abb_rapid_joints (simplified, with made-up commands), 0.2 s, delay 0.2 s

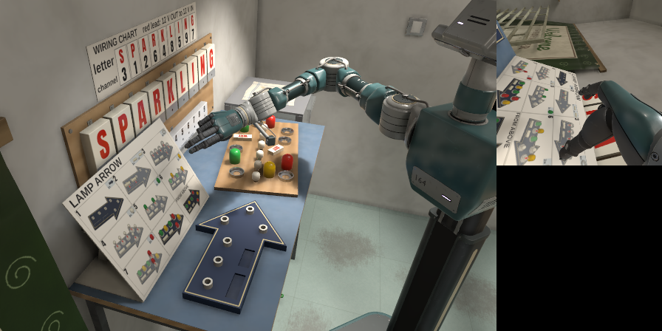R joints 85 98 -91 116 34 -8 10, 546 -405 235, 78 -27 -56, 56 69 45, 96, tips 15 -12 123, 23 106 124, 6 106 125, -10 40 66, -21 39 60. Torso joints 702. Base. Camera 809 443 758, -37 -75 -55, -90 42 3
MoveAbsJ [85.1,98.3,-91.3,116.5,33.6,-7.8,10.1], v10, fine, tool0;
g_MoveTo 96.0;
Set_thumb [15.1,-12.3,123.0];
Set_index [23.3,105.6,124.3];
Set_middle [6.2,106.3,125.3];
Set_ring [-9.7,40.2,66.3];
Set_little [-21.0,39.4,59.8];
Set_torso [701.7];
Set_base [0.0,0.0,0.0];

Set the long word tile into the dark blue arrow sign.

MoveAbsJ [73.3,116.7,-86.3,118.1,51.6,-28.9,36.6], v600, fine, tool0;
Set_thumb [14.9,-12.0,123.1];
Set_index [22.6,105.6,124.2];
Set_ring [-9.8,40.5,66.3];
Set_little [-21.0,39.4,60.4];
Set_torso [700.6];
Set_base [-0.1,-0.1,0.0];
